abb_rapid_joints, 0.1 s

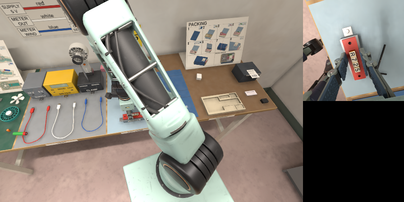R joints -27 41 -15 128 38 15 79, 389 83 46, 1 0 -100, 98 -19 1, 31. Torso joints 430. Base. Camera -13 110 754, 52 -19 -83, -35 -94 0
MoveAbsJ [-26.5,40.8,-14.7,127.6,37.7,15.4,79.3], vmax, fine, tool0;
g_MoveTo 30.8;
Set_torso [430.0];
Set_base [0.0,0.0,0.0];

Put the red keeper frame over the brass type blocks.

g_MoveTo 43.2;
